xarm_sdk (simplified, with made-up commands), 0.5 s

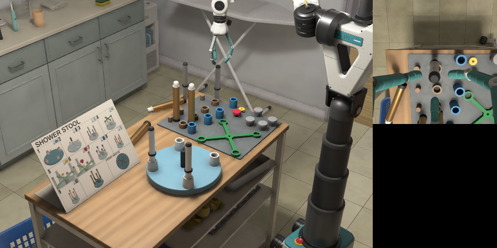R -19 -724 243, 0 0 -100, 34 94 0, 52, tips 0 -33 199, 29 16 200, -28 16 200. Base. Camera 1700 924 1383, -57 -62 -54, -74 67 0
arm.set_servo_cartesian([-19.3, -724.1, 242.9, 180.0, -0.1, 160.3])
arm.set_gripper_position(255)
arm.move_thumb(0.0, -32.6, 199.3)
arm.move_index(28.6, 16.4, 199.6)
arm.move_middle(-28.1, 16.2, 199.7)
base.move(0.0, 0.0, 0.0)

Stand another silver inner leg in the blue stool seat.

arm.set_servo_cartesian([-17.5, -725.0, 209.5, 180.1, 0.4, 160.3])
arm.move_thumb(0.0, -32.7, 199.3)
arm.move_index(28.2, 16.5, 199.7)
arm.move_middle(-28.4, 16.3, 199.8)
base.move(0.1, 0.0, 0.0)
